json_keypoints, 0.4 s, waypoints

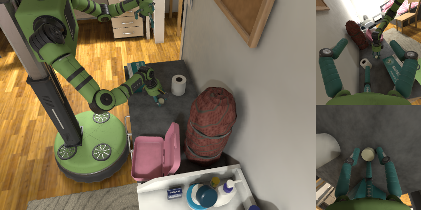R 510 -172 -28, 33 3 -95, -39 -91 -16, 47. L 490 118 307, -10 -99 -7, -99 10 5, 102. Camera 353 -995 895, 11 65 -76, 99 -17 0
{"right": {"points": [470.9, -175.2, 85.0, 523.1, -141.4, -23.0, 496.9, -202.4, -33.8]}, "left": {"points": [502.1, 237.0, 315.7, 429.2, 124.0, 310.1, 550.5, 111.9, 304.6]}}

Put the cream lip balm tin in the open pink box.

{"right": {"points": [470.9, -175.2, 84.0, 519.0, -151.0, -25.7, 501.1, -192.9, -33.1]}}
